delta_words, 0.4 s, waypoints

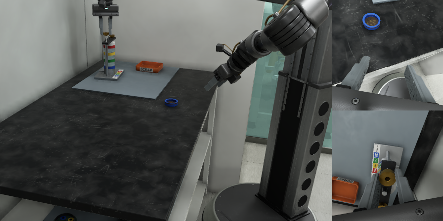R -257 337 1655, 0 100 -1, -97 0 -25, 26. L 201 453 1317, -46 76 45, 70 0 72, 62. Base. Camera 1348, 2 39 92, 100 -4 0

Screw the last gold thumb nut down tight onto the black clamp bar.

R left 1 down 5 away 5 tipaway 1 ccw 5 close 7 L near 1 tipaway 0 B500500500
